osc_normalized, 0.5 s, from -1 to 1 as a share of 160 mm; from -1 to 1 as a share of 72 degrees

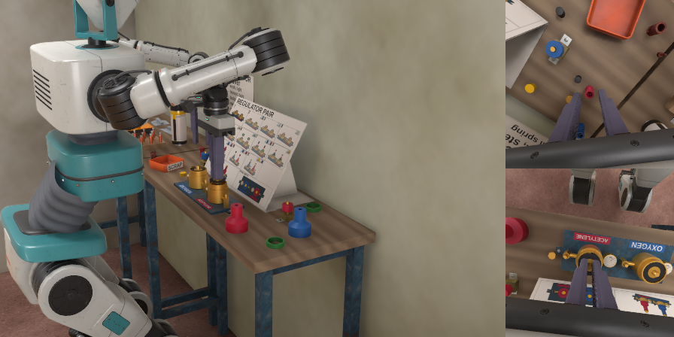R 345 -66 85, 0 0 -100, 2 100 0, 9. L 491 338 56, 0 0 -100, -69 72 0, 32. Base. Camera -354 -1477 629, 47 82 -32, 87 -50 0

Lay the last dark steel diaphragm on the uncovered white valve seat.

[0.000, -0.008, -0.039, 0.000, 0.000, 0.000, 0.89, 0.000, 0.000, 0.000, 0.000, 0.000, 0.000, 0.50, 0.000, 0.000, 0.000]
